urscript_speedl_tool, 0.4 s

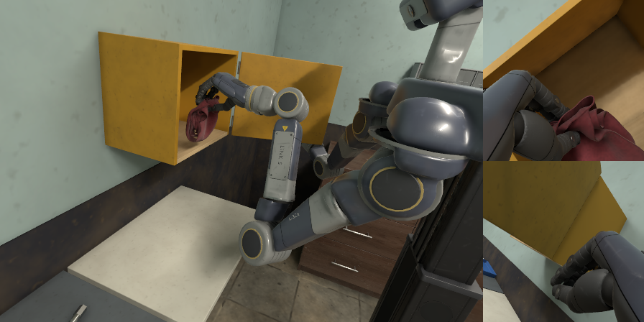R 141 312 1047, -56 52 -65, -39 -85 -34, 0, tips 15 42 124, 21 51 126, 4 51 125, -13 51 121, -28 52 109. L -74 139 704, -69 62 37, 55 78 -30, 5, tips 17 -29 124, 22 -50 126, 4 -48 126, -12 -48 122, -28 -49 109. Base. Camera 1428, 5 38 92, 99 -14 0

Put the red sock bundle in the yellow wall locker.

speedl(in_tool([0.073, 0.085, -0.110, -0.15, 0.26, 0.00]), a=5) # right
rq_move(255) # right
set_thumb([-0.004, -0.035, 0.016]) # right
set_index([0.002, 0.022, 0.009]) # right
set_middle([-0.001, 0.007, 0.007]) # right
set_ring([0.000, 0.000, 0.000]) # right
set_little([0.000, 0.000, 0.000]) # right
speedl(in_tool([-0.025, -0.140, 0.190, 0.01, -0.04, -0.02]), a=5) # left
rq_move(255) # left
set_thumb([0.000, 0.000, 0.000]) # left
set_index([0.000, 0.000, 0.000]) # left
set_middle([0.000, 0.000, 0.000]) # left
set_ring([0.000, 0.000, 0.000]) # left
set_little([0.000, 0.000, 0.000]) # left
set_base([0.000, 0.000, 0.000])
